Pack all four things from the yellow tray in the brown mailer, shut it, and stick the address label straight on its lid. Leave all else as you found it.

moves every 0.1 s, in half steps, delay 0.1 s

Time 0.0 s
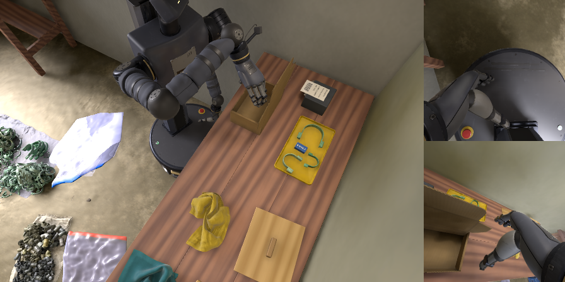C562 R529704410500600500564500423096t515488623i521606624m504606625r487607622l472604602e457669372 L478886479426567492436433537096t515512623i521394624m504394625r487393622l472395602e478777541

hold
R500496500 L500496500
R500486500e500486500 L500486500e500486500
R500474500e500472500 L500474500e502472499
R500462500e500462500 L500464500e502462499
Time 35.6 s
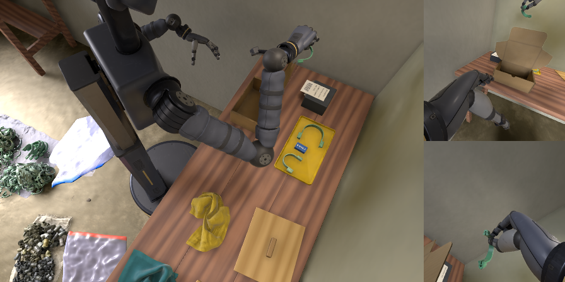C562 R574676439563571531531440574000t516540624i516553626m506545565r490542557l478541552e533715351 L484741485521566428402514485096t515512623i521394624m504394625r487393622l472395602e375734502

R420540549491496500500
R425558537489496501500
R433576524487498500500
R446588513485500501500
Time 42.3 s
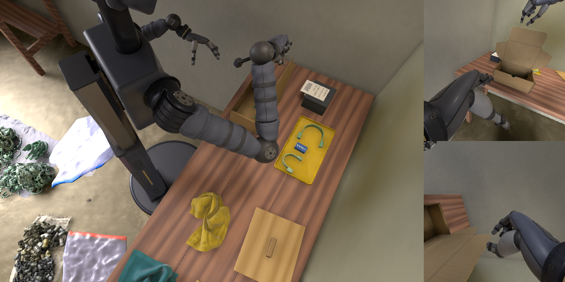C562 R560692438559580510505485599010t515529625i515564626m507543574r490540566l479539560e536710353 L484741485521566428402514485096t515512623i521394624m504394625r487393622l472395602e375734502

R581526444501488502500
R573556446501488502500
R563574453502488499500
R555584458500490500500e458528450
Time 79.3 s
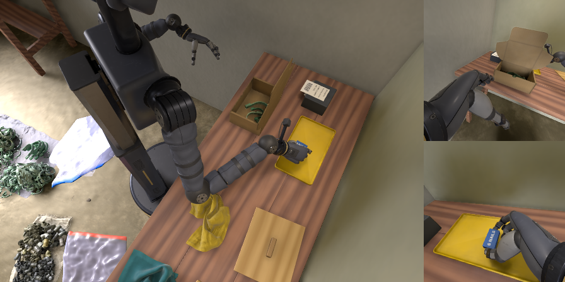C562 R584762380537575554582500443030t515515624i515575625m507544563r490541557l478541552e478741327 L484741485521566428402514485096t515512623i521394624m504394625r487393622l472395602e375734502

R479470477r499501499
R491488491
hold
hold
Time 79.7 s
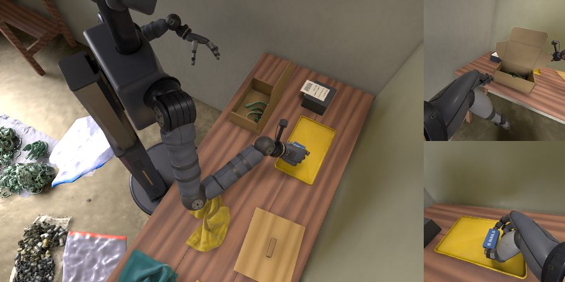C562 R580756376537575554583500444030t515515624i515575625m507545563r490542556l478542551e475738321 L484741485521566428402514485096t515512623i521394624m504394625r487393622l472395602e375734502

hold
R508480507503496492500
R517458516505494484500
R525436525507490478500
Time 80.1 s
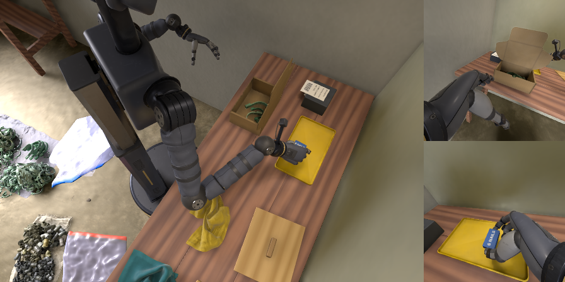C562 R581753377539573556584497445030t515515624i515575625m507545563r490542556l478542551e475738321 L484741485521566428402514485096t515512623i521394624m504394625r487393622l472395602e375734502

R528420532508488473500t502510499r500501500
R527412538509488470500e530498505
R522412542508488473500e535496506
R518412547505488475500e539498513
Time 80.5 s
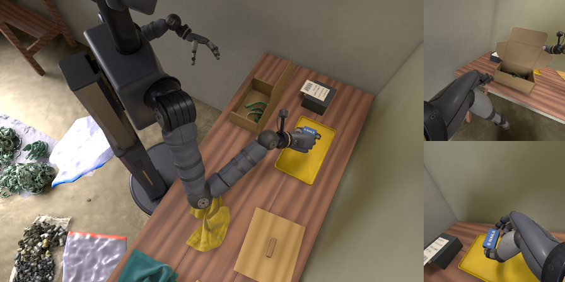C562 R587735385548561564586483452030t516515624i515575625m507545563r490543556l478542551e480738322 L484741485521566428402514485096t515512623i521394624m504394625r487393622l472395602e375734502

R514414552504488478500e539500518
R505416556505488479500e541500521
R500418559503490480500e544500524
R492422563502490483500
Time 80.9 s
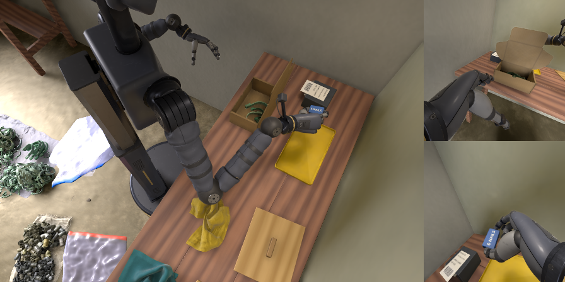C562 R590716397551550570586470459030t516515624i515575625m507545563r490543556l478542551e489738326 L484741485521566428402514485096t515512623i521394624m504394625r487393622l472395602e375734502

R485424567501490486500
R478430570499490489500
R473434573497492490500
R466440577498492492500e547496554
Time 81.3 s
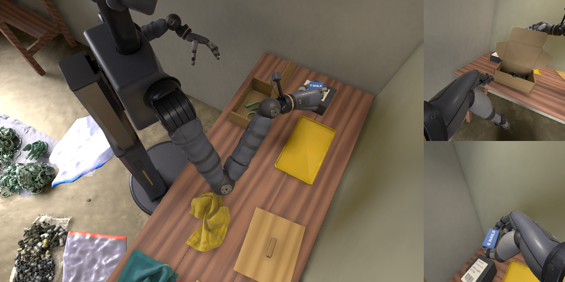C562 R586699412551545573585461465030t516515624i515575625m507545563r490543556l478542551e500737334 L484741485521566428402514485096t515512623i521394624m504394625r487393622l472395602e375734502

R460446578496492493500e544494558
R453458579495492496500e539496565
R445468581495492498500e532498574
R438480580492492502500e522500576
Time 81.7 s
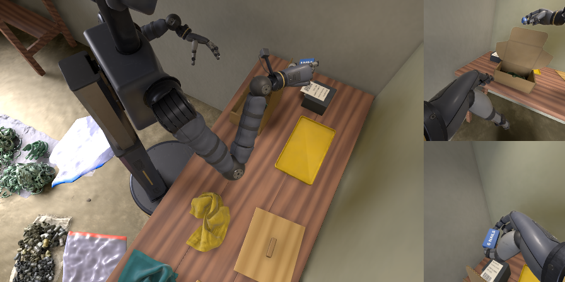C562 R577689430549546575585456471030t516515624i515575625m507545563r490543556l478542551e510737347 L484741485521566428402514485096t515512623i521394624m504394625r487393622l472395602e375734502

R435494578490492503500e512502575
R435514573491492505500e497506567
R434530567490494507500e485510558
R437548556489494510500e474514541
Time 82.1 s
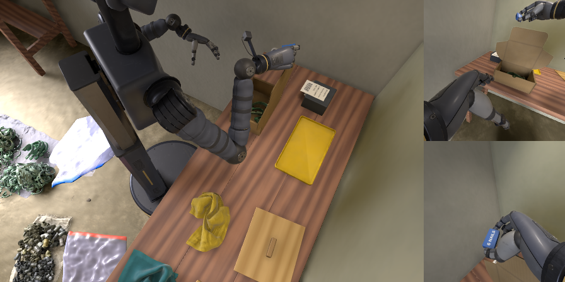C562 R562690447543552574588457479030t516515624i515575625m507545563r490543556l478542551e512738364 L484741485521566428402514485096t515512623i521394624m504394625r487393622l472395602e375734502

R443566546489494513500e467518522
R453582531488494515500e463520504
R463590520487494518500e465520489
R473596510486492521500
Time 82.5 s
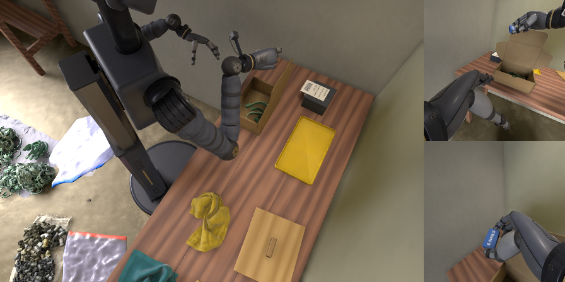C562 R550706456534563570593465486030t516515624i515575625m507545563r490543556l478542551e505742369 L484741485521566428402514485096t515512623i521394624m504394625r487393622l472395602e375734502

R484598499484492522500
R494600492484494525500
R500598487485496528500e486504469
R505596484486496530500e495500469
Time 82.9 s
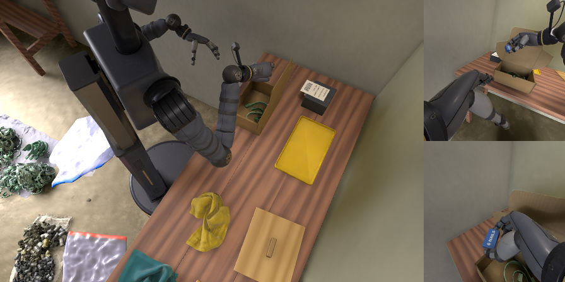C562 R546728456518575563598481494030t516515624i515575625m507545563r490543556l478542551e498745364 L484741485521566428402514485096t515512623i521394624m504394625r487393622l472395602e375734502

R509590482485496528500
R507572487488496520500
R504550495495498512500
R502526499t500509499
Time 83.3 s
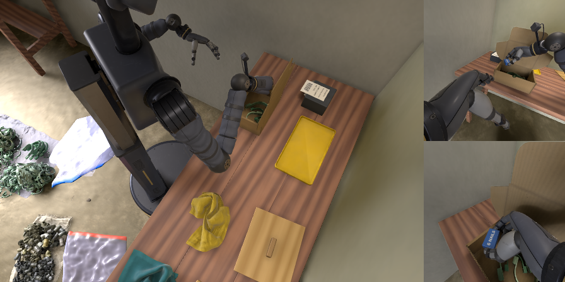C562 R547746452503582556600498498030t516515624i515575625m507545563r490543556l478542551e497745358 L484741485521566428402514485096t515512623i521394624m504394625r487393622l472395602e375734502

R500508500498500501500
R499500498
hold
R500502500
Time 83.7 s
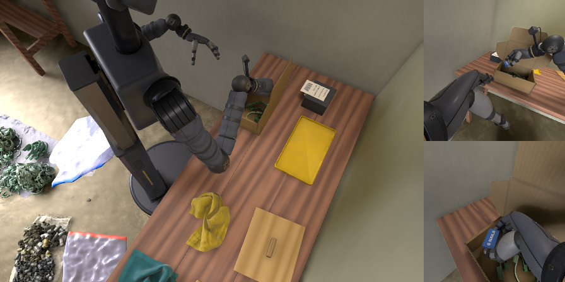C562 R547748452501583556600500498030t516515624i515575625m507545563r490543556l478542551e496746358 L484741485521566428402514485096t515512623i521394624m504394625r487393622l472395602e375734502

R500520500
R500540500
R500562500
R500576500e479504477
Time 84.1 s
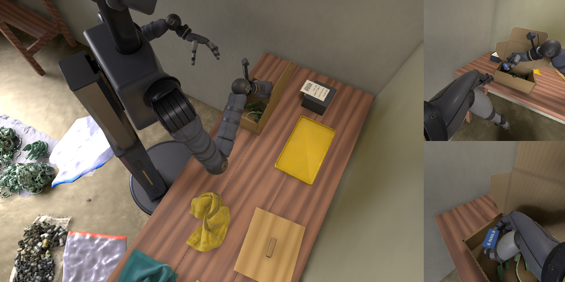C562 R547755452501583556600500498030t516515624i515575625m507545563r490543556l478542551e494746356 L484741485521566428402514485096t515512623i521394624m504394625r487393622l472395602e375734502

R499568498
R501552497
R500538500
R498530501
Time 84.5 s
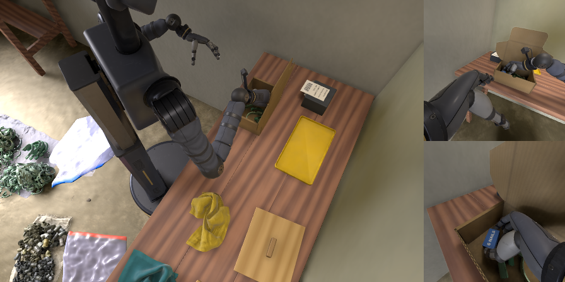C562 R547769452501583556600500498030t516515624i515575625m507545563r490543556l478542551e490747353 L484741485521566428402514485096t515512623i521394624m504394625r487393622l472395602e375734502

R499524498
R500522500
R500512500
R500504500
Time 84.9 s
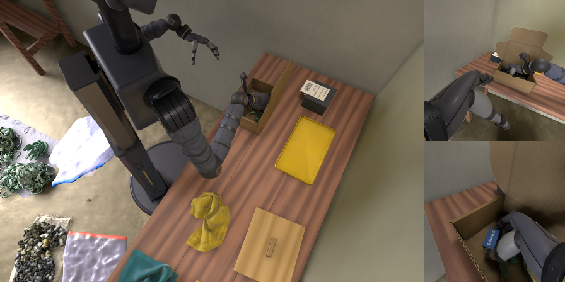C562 R547774452502583556600500498030t516515624i515575625m507545563r490543556l478542551e488748353 L484741485521566428402514485096t515512623i521394624m504394625r487393622l472395602e375734502

hold
hold
Rt500507499i501493499
Rt500502500i500498500
Rt500499500i500501500
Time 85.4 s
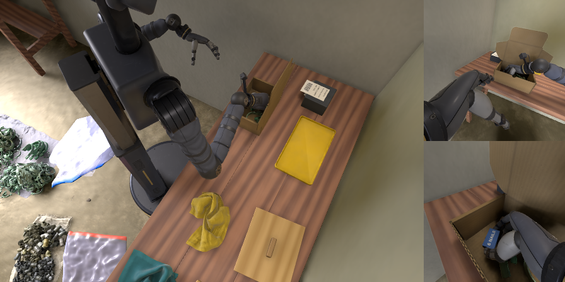C562 R547774452502583556600500498030t516515624i515575625m507545563r490543556l478542551e488748353 L484741485521566428402514485096t515512623i521394624m504394625r487393622l472395602e375734502

Rt500498500i500502500
Rt500497500i500503500
Rt500496500i500504500
Rt499491500i500511500m500499505r500498503l500498504
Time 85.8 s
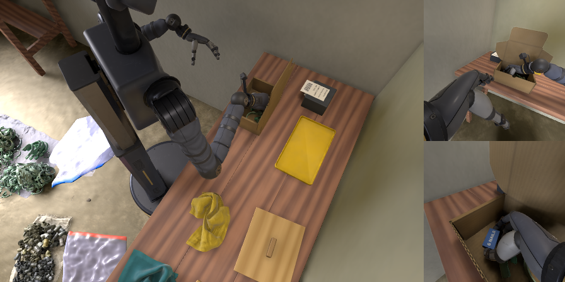C562 R547774452502583556600500498034t516512624i515577626m507545563r490543556l478542551e488748353 L484741485521566428402514485096t515512623i521394624m504394625r487393622l472395602e375734502

Rt499491500i500512500m500498507r500499503l500499503
Rt499492500i500511499m500499509r500498506l501498506
Rt499495500i500503500l501500503
Ri500498500m499501504l500500503
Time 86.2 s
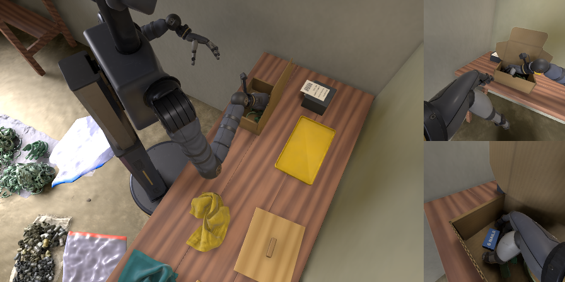C562 R547774452502583556600500498048t516504624i515590625m507543571r490541561l478540556e488748353 L484741485521566428402514485096t515512623i521394624m504394625r487393622l472395602e375734502

Rr500500502l500500502
Rt499500500r500500502
Rt499501500i500499500m500500501r500500502
Rt499502500r500500502l501500501
hold
Rt499503500
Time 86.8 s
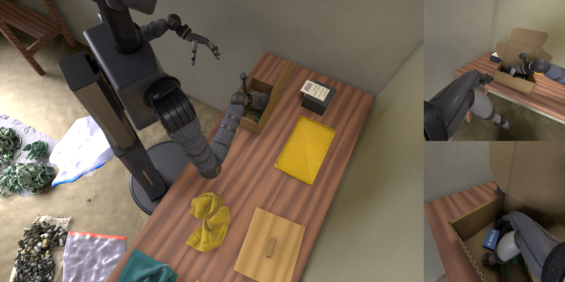C562 R547774452501583556600500498048t515502624i515587625m506544574r490541565l478540558e488748353 L484741485521566428402514485096t515512623i521394624m504394625r487393622l472395602e375734502

Rl500499501
R500500500t499503500
R500488500t499503500 L500502496503500496500
R500468500t499503500 L500504491503500494500
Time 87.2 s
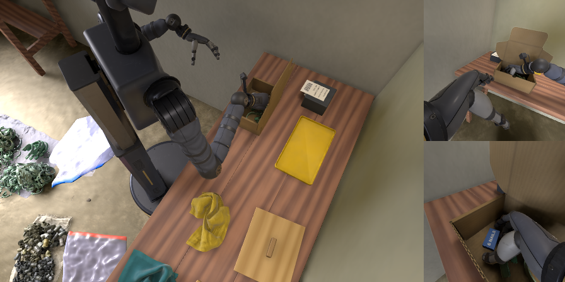C562 R547774452501583556600500498046t515504624i515587625m506544574r490541566l478539560e488748353 L484741485521566428402514485096t515512623i521394624m504394625r487393622l472395602e375734502

R500440500t500503500 L499506485503500489500
R500416500t501502500e529492507 L498510479506500486500
R498400501504500498500t501501500e533492512 L499514476507500483500
R496396505506500494500e525494518 L498514474508500480500
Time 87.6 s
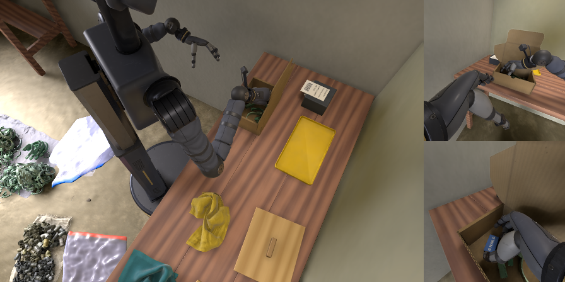C562 R547762452502583556600500498043t514507624i515587625m506544574r490541566l478539560e491747354 L484743482526567430404523486096t515512623i521394624m504394625r487393622l472395602e372735498

R496396509511502490500e521496527 L494512472509498479500
R495396516511502487500e520496534 L491512471510498481500
R500396521512502485500e526492541 L490510469510498481500
R508396519511500483500 L490508469510496481500
